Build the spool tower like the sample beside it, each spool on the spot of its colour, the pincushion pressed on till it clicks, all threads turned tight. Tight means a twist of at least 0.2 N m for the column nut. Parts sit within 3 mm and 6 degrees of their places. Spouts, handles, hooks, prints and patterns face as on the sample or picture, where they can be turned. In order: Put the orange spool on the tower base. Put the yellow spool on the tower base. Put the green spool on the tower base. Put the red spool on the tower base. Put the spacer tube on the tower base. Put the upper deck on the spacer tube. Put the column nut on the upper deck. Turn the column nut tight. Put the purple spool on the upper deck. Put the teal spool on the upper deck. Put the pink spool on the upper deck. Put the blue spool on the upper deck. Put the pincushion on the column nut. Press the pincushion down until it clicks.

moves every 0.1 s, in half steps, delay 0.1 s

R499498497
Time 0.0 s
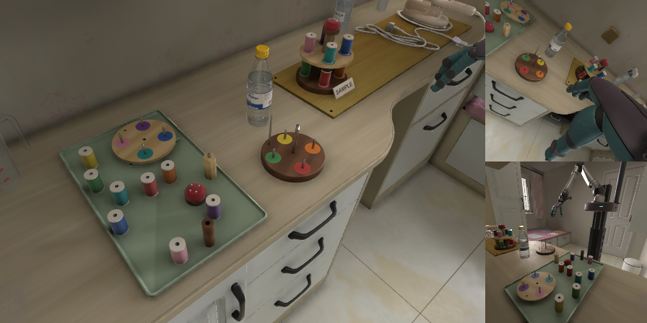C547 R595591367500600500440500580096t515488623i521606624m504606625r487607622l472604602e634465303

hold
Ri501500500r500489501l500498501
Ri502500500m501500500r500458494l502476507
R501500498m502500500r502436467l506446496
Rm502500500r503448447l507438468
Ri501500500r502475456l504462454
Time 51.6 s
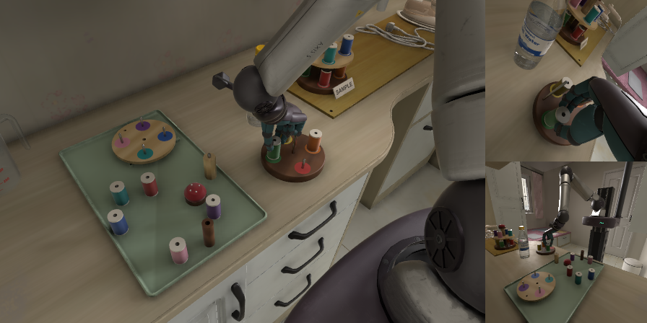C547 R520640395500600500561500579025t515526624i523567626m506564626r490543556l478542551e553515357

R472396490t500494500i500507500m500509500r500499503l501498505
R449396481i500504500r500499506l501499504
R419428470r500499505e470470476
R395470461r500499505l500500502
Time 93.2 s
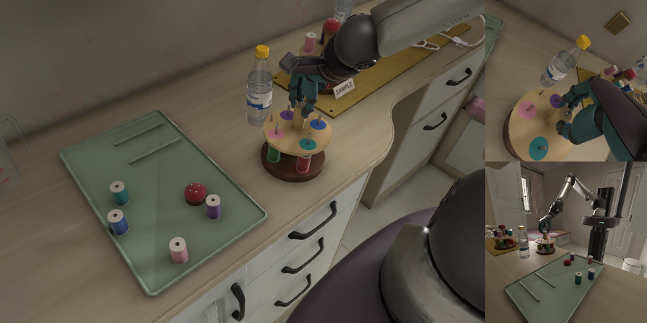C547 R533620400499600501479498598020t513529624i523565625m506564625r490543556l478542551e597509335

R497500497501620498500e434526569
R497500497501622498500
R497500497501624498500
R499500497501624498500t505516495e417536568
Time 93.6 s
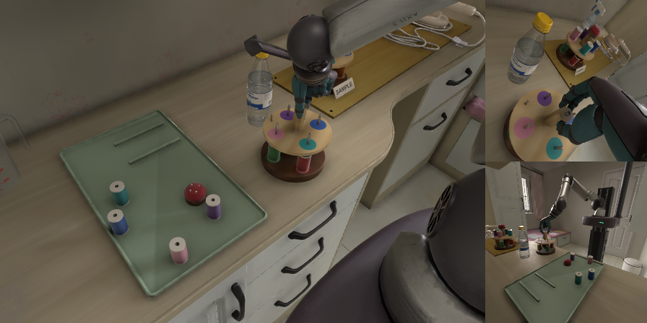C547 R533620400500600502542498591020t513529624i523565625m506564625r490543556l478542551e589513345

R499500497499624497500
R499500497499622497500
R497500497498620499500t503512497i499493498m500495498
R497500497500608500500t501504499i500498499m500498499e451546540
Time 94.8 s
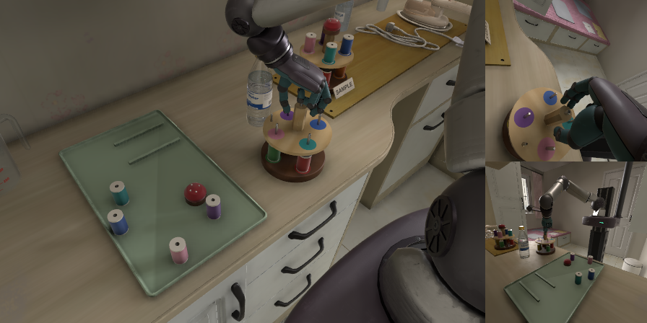C547 R532620400502600500600498496040t514520624i524575625m506575625r490541561l478540556e569525360

R501498498502496501500r500500502l500500502
R501500498500472504500r500500502
R503500499498444510500r500500502
R504502500496408516500r500500502l501500501e564470464
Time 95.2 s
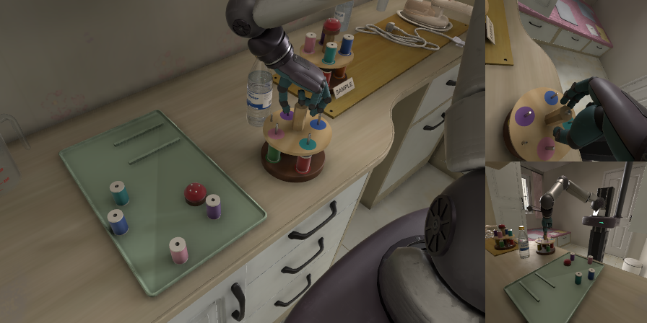C547 R532620400501600500600499503040t515519624i524574625m506575625r490541563l478539558e570525360

R506502500492380521500r500500502l501500501
R504502501488364521500
R502502501484356520500e611486437
R499502502481356516500r500499501
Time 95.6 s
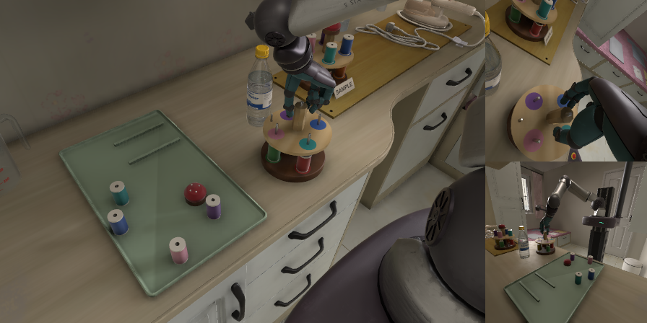C547 R532621400492599492578511561040t515519624i524574625m506575625r490541565l479539559e582520353

R499502502480358514500
R499500504479364509500e587534462
R497498503479370505500
R495498502480374501500
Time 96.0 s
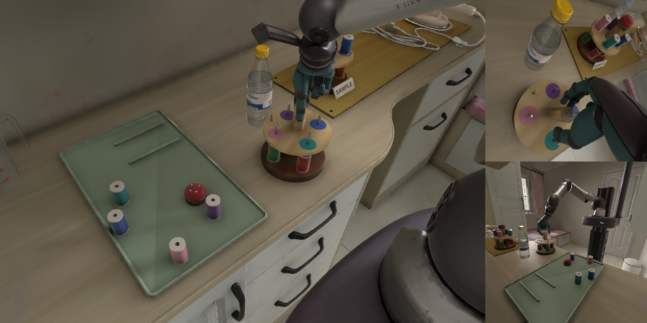C547 R532621400499597475512525596040t515519624i524574625m506575625r490540566l479539559e597521345

R493500502480374497500e542576507
R494500500481380495500e539600516
R494500498485398494500
R497500497491424495500e525606518
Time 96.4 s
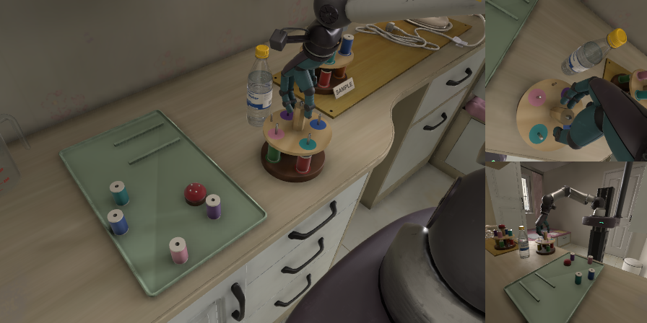C547 R532621400520593470451536579040t515519624i524574625m506575625r490540566l479539559e605532345

R499498497497456497500e524602511
hold
hold
hold
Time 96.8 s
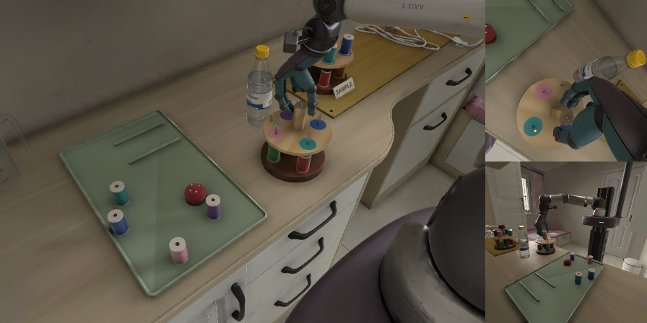C547 R532621400528592474433539563040t515519624i524574625m506575625r490540566l479539559e609548347

hold
hold
R500500496500498500500e508582503
R501498496e511596504
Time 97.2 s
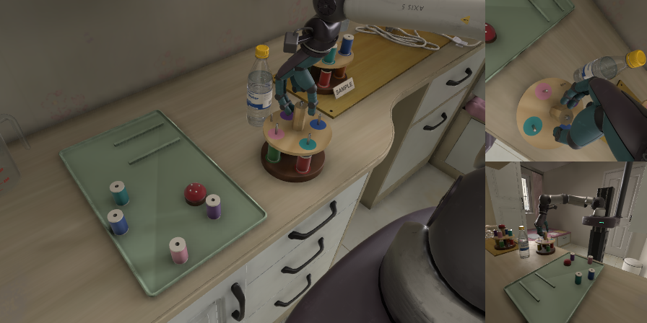C547 R532621400529592474433539563040t515519624i524574625m506575625r490540566l479539559e609549347

Re506584502
hold
R501498498
hold
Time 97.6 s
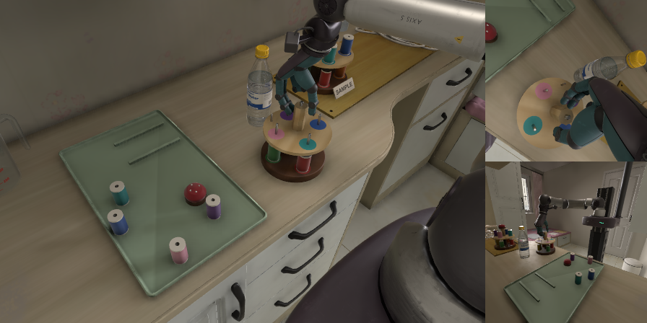C547 R533621400529592474432539563040t515519624i524574625m506575625r490540566l479539559e611561347

hold
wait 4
R499498497497504497500
R498498499495506496500t500505500i500494500m500494500
R498498499493510495500t500511500i500488500m500488500
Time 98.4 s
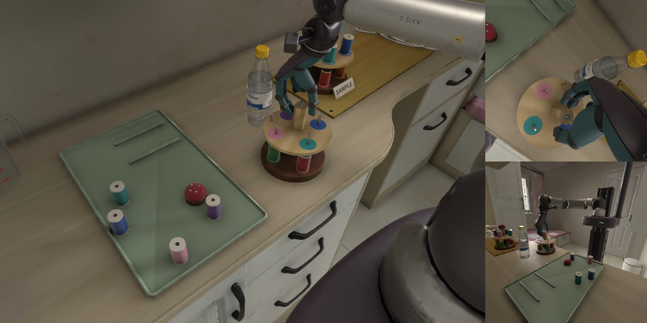C547 R532621400529592473433540563040t515519624i524574625m506575625r490540566l479539559e610561347

R500498500495510496500t500511500
R501498498499510497500t501502500i500500499m500499499
R503498497501514498500t501506499i499500499m500498498r500501498l500500498
R503498497500536500500t502511497i499498499m500496497r500500497
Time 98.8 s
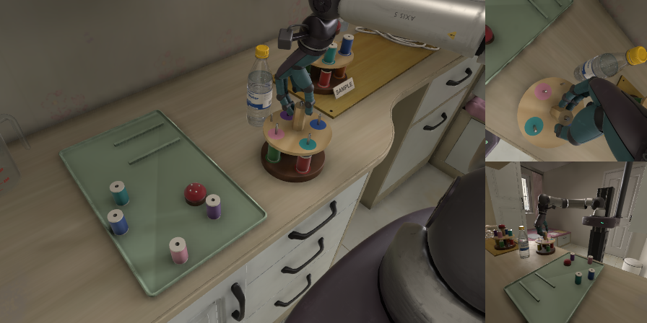C547 R532621400529591469437543565028t515525625i524568625m506569626r490540566l479539559e609560349

R504498500500564500500i499496499r500500497l501500497
R506498500500598500500t501511497i499493498m500491497r500500497e501486498
R508498501500624500500r500500497l501501498
R509498499500640500500i499493499r500500497l500500498
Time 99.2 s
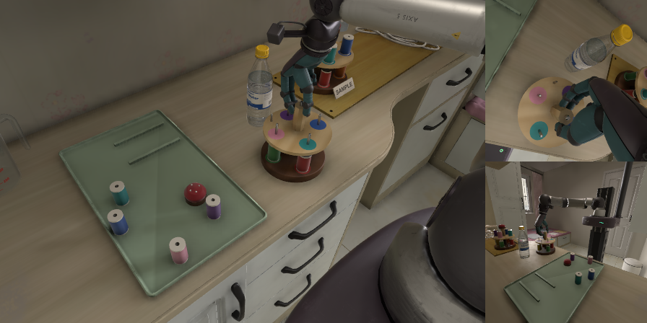C547 R533621400516591461465542583027t515527624i524567625m506569625r490540562l479539556e609558348

R510498497500648500500t501509498i499494499r500500497l500500498e492480505
R510498495498650499500t501511498l500500498e491486507
R509498493498650499500r500501497l500501498e482492515
R507498492498650499500l500501498e484494513
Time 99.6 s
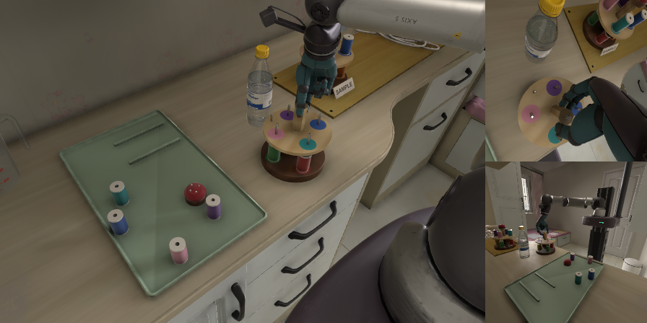C547 R533621400483590461536543583027t515527624i524567625m507569625r490540559l479540554e609555348

R506498489498652499500t501509498i499495499m499492498l500501498e479498518
R504498489500652500500t501507498m499493498r500501498e479502518
R502498488500652500500i500496499l500501499e479506518
R500500487500650500500r499501499e481512516
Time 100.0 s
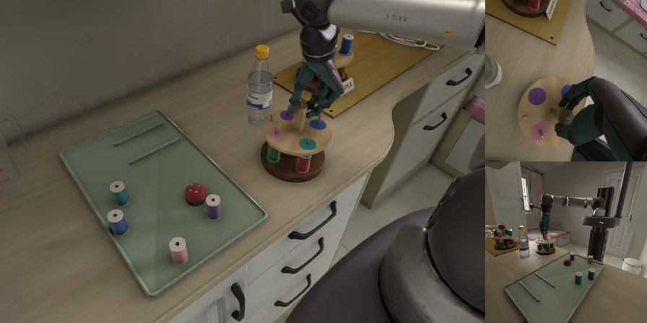C547 R533621400459590487586543529027t515526624i524567625m506569625r490541557l478541552e606555350

R499498487500650500500t501508498r499502499e481518516
R496498488498650499500t501509498i499495499
R493498489499652502500t502510498
R493498491499652502500e485518512
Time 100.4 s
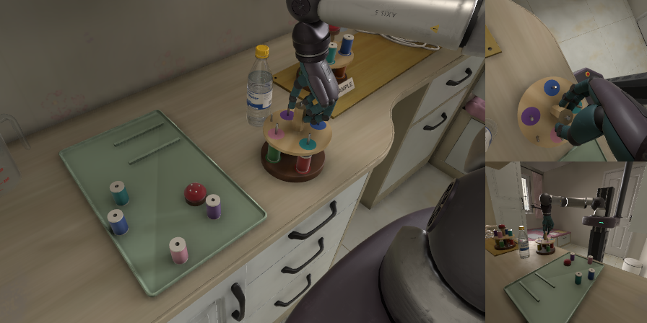C547 R533621400463591521579542456026t514526624i524567625m506568625r490543556l478542551e603557353

R492498493500652500500e493522506
R491498495500652500500t501511497i499494499m500492498
R491498497500652500500
R491500497502650501500
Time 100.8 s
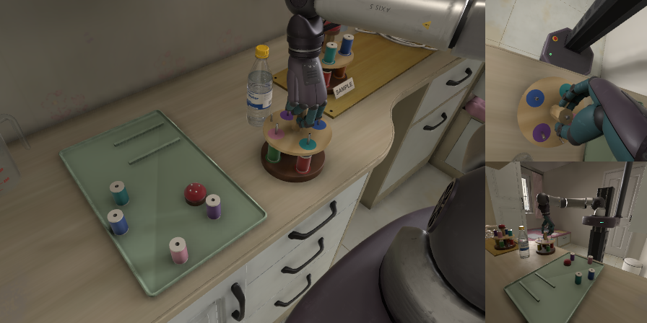C547 R533621400491591541520542412026t515527624i524567625m505569625r490543556l478542551e601560355

R490500498502650501500e512506492
R491500501502650501500e512506492
R492498504502652501500e518506487
R493498506502652501500
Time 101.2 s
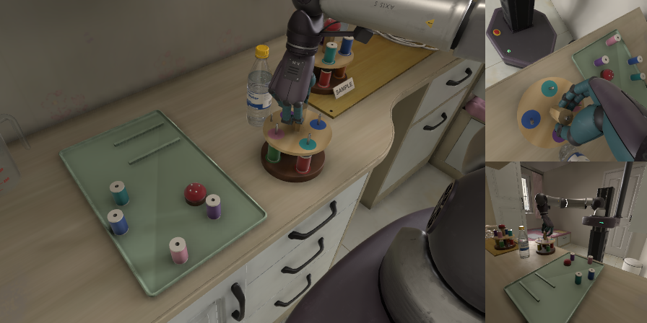C547 R532621400525591534448542425026t514526624i524566625m505568625r490543556l478542551e602560354

R495498507502648501500t501509498i499496499m500495499
R498498506502632501500t500503500i500499500m500498500
R500498504501610498500t500499500i500501500m500501500e516484487
R499498502501572498500t500497500i500503500m500503500
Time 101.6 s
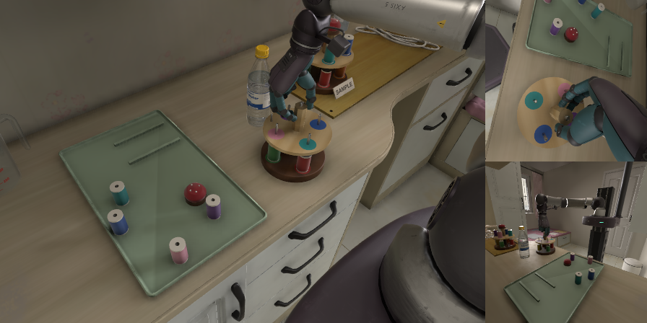C547 R532621400541591507411542485027t514526624i525567626m505568626r490543556l478542551e605559352

R500500500t500495500i500505500m500505500
Rt501493500i499507500m500506500r500498504l501498502
Rt501496500m501504500r500499504l501497503
Ri499502500r500498507l500498505
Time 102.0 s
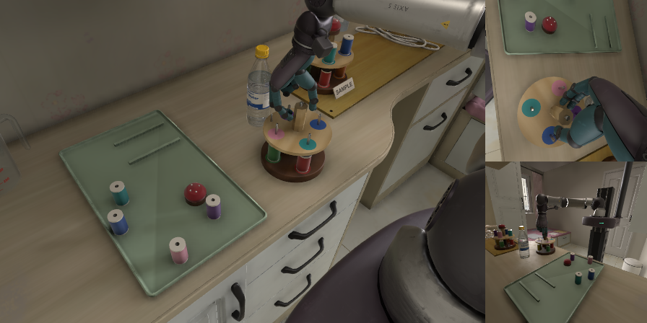C547 R532621400543590497410543506039t515520624i524573626m506574626r490542558l478541552e606558351

Rl500499503
R500498496500486500500r500500504l500500502
R500498494500458500500r500500502l501500502
R501498492500422500500r500500502
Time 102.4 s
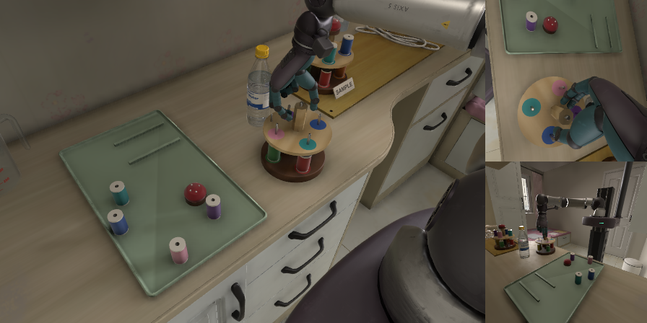C547 R532621400543590498410543503040t515519624i523574626m506575626r490541563l478539556e606558351

R502498490500388500500r500500502e484516513
R502498488500364500500r500500502l500500502e484520513
R504498489500352500500
R508498490500348500500
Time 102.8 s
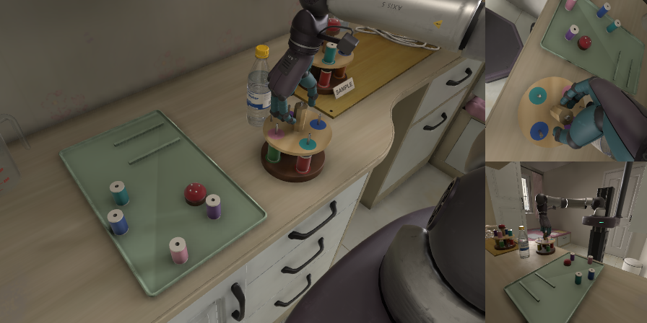C547 R532621400536590523424543451040t515519624i523574626m506575626r490541566l478539558e604560353

R509498493500346500500e488500508
R508498495500346500500e488500508
R508500496500346500500e494498504
R509498499498346499500
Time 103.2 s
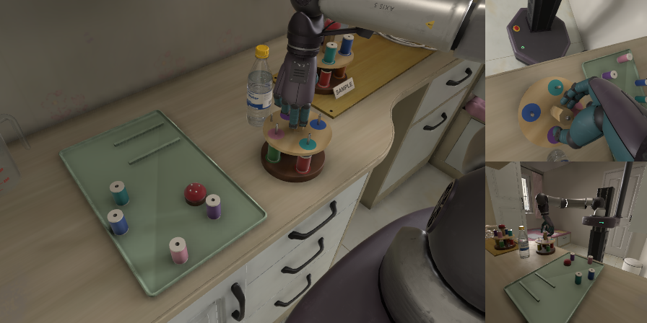C547 R533621400506590543486543411040t515519624i523574626m506575626r490541566l478539559e602561354

R509500499498346499500
R509498503498346499500e503484497
R507498505500346500500e509486493
R506498507500346500500e512486490
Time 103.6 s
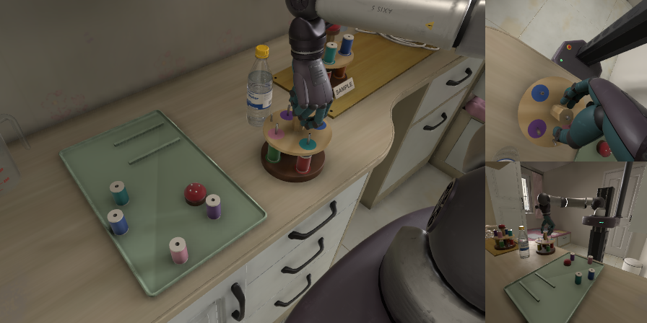C547 R533621400472590533558543431040t515519624i523574626m506575626r490541566l478539559e602558354

R504498506500346500500e516484487
R502498505500346500500
R500498506501346498500e516488487
R498498506501346498500
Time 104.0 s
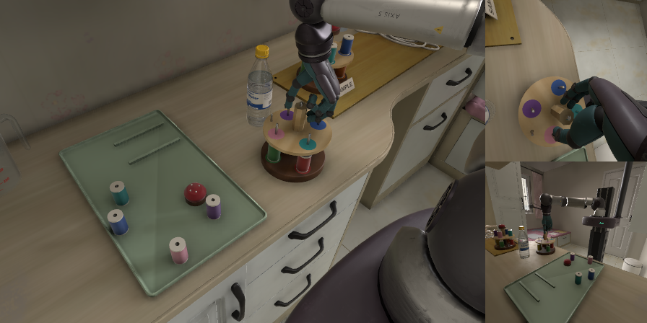C547 R533621400457590500590543498040t515519624i523574626m506575626r490541566l478539559e604556352

R494500504501346498500
R494500504500346500500e521502482
R492498504500346500500
R490498503502346501500e515516488
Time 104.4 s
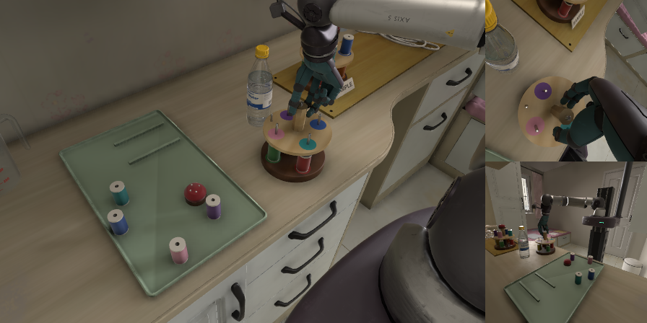C547 R533622400472590468561543567040t515519624i523574626m506575626r490541566l478539559e607554350

R491498501502346501500e512518492
R492498497502356501500t500512500i500488500m500488500e508522495
R493498495502374501500
R495498496502408501500t500502500i500498499m500498499
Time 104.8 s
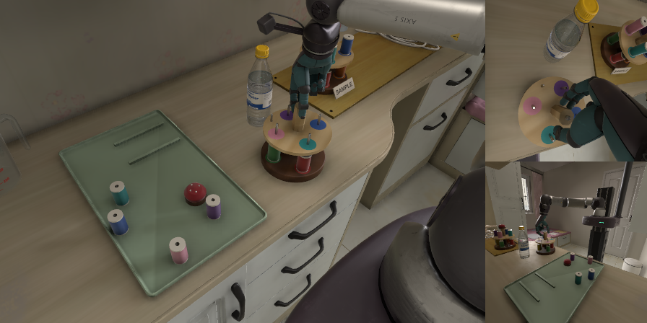C547 R532621400504590457491543590030t515524624i524569626m507570626r490541566l478539559e609557348

R498498495500450500500t500503499i499499499m500498498r500500499
R500498496500498500500t500507497i499498498m500497497r500500497l501501498
R503498497500540500500t500508498i500496499
R505498498500580500500t500510498i500493499m500494499r500500497l501501497e497490501
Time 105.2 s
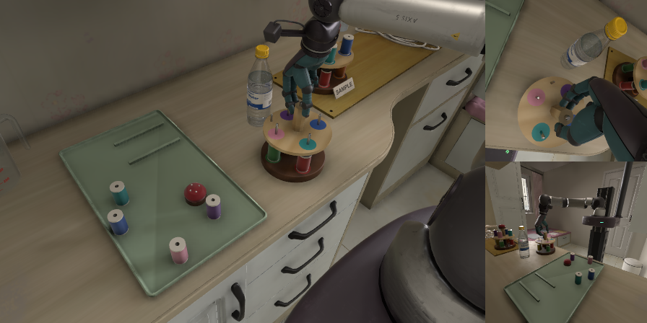C547 R532621400515590460468543585028t515526624i523568625m507569625r490541564l479539558e609558348

R507498498500612500500t501511498m499493498r500500497
R510498497500636500500t502511498l500500498e494490504
R510498495500648500500m499492498r500500497l500500498e488488508
R509498493500652500500e485492512
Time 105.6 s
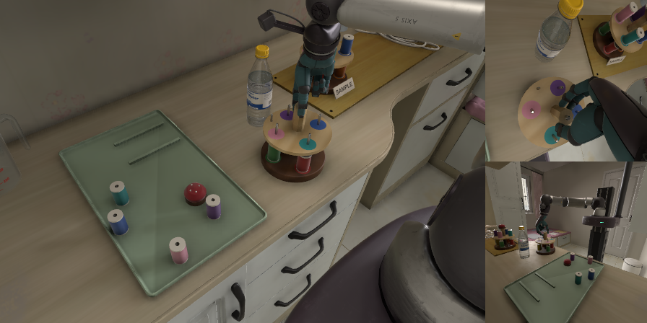C547 R533621400489590459522543588026t514527624i524567626m506569625r490541561l479540555e609556348

R508498490498654499500m500493498r500501497l500501498e482492515
R506500489498654499500e479498518
R504500489498654499500i498494498r500501497l500501498e475504521
R502500488500654500500e479508518
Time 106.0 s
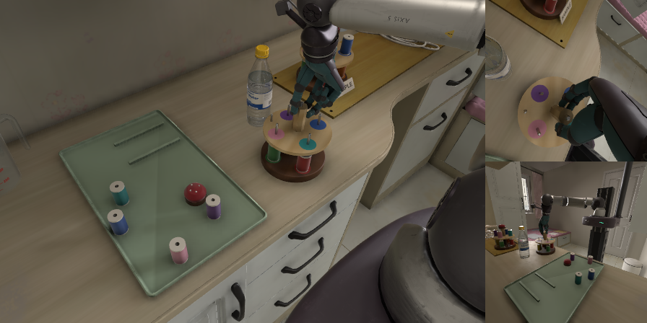C547 R533621400462590481580543541026t515527624i524567626m506569625r490542558l478541553e607555350

R500500487500654500500e481516516
R499498487500654500500r500501499l500501499e479518518
R496498488499654502500e484520513
R493498489499654502500e488522510
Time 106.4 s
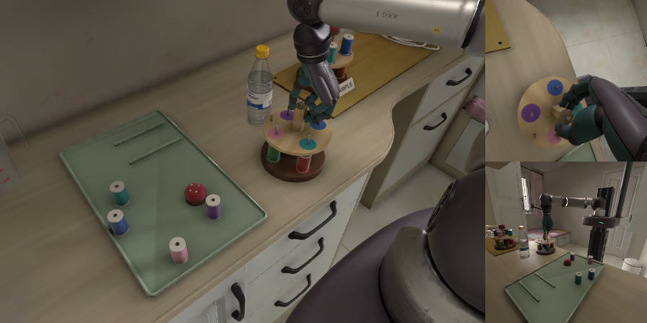C547 R533622400461591516584542467026t515527624i524567625m506569625r490542557l478542551e604557353

R493498491499654502500e491518507
R490498492500652500500e491518507
R489500494500652500500e498516506
R491500497500654500500e504514501
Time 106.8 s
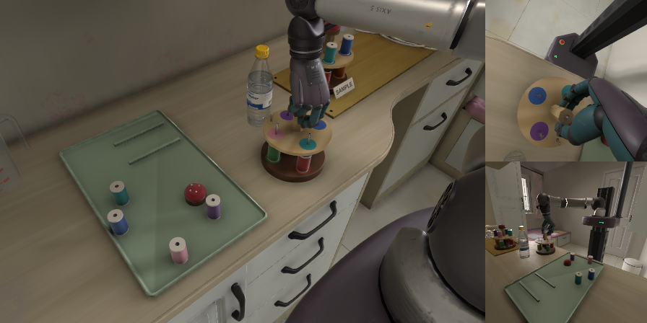C547 R533622400486591540531542415026t515527624i524567625m506569625r490543556l478542551e602559355

R490500498502654501500e508514495
R491498501502654501500
R492498504502654501500
R492498504502654501500
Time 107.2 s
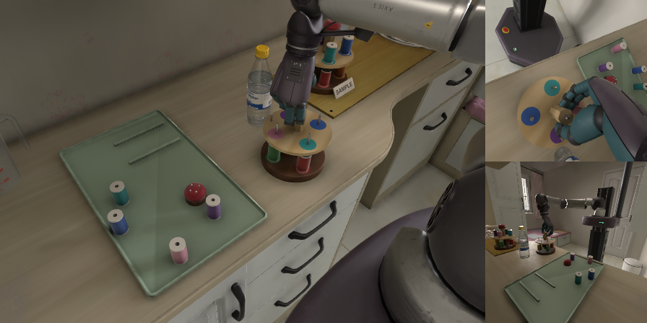C547 R532622400521590537457543421026t515527624i524567625m506569625r490543556l478542551e602561354

R493498506502654501500e521494484
R496498505500642500500t501506498i500497499m500497499
R498498506500624500500t500501500i500501500m500501500
R499498504500592500500t500498500i500502500m500502500
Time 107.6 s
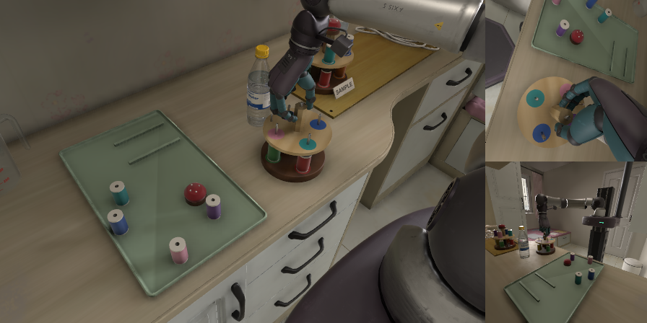C547 R532622400541591510412543478027t515526624i524568625m506569625r490543556l478542551e605560352

R500500500502556501500t500496500i500504500m500504500
Rt500493500i500506500m500505500r500499502l500499501
Rr500499504l501497503
Ri500503500l500499503
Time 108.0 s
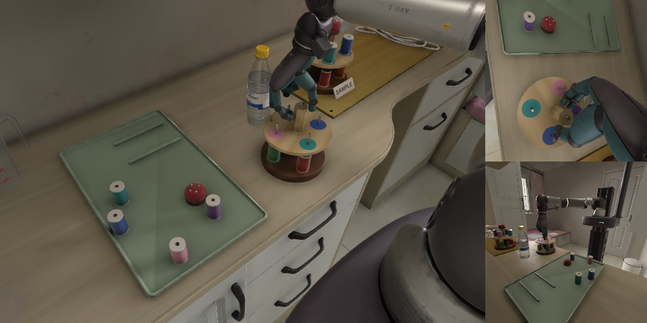C547 R532622400542591496410542507037t514521624i524573625m506573625r490542557l478542552e606559351

Rr500499506l501498505
R499498497500494500500t501500500m501500500r500499505
R500498496500470500500r500499505l501499504
R500498494500440500500r500500502e488512510
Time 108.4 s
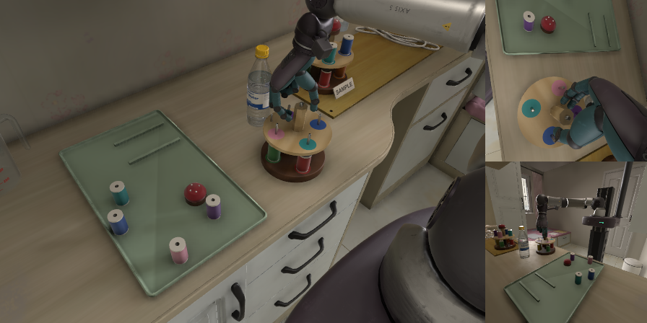C547 R532622400542591497410542506040t515519624i524575625m506574625r490540564l479539557e607558351

R502498490501404498500r500500501l500500502
R502498490501374498500r500500501e484520515
R504498489500356500500
R504498489500348500500
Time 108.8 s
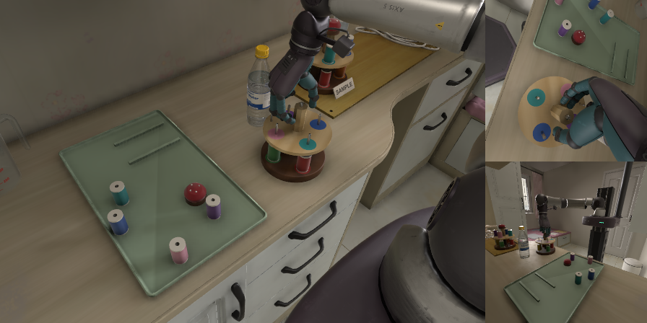C547 R533622400539590519419543460040t515519624i524575625m507574625r490540566l479539559e605560352

R507498492500346500500e485504512
R508498495500346500500e488498508
R510498497500346500500e488498508
R510498497498346499500e494492504
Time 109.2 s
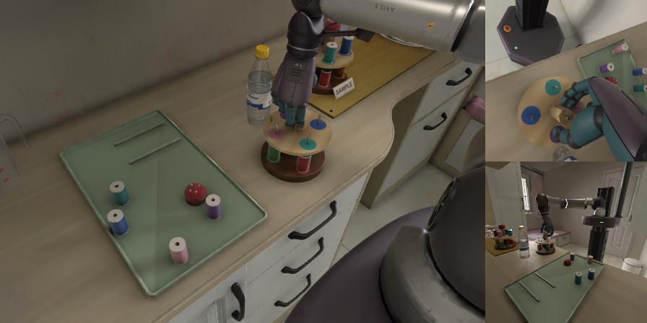C547 R533622400511590542476543413040t515519624i524575625m507574625r490540566l479539559e602561354

R509498499498346499500e500488500
R508500501498346499500e500486500
R508500503500346500500e507480494
R507498505500346500500e512480490
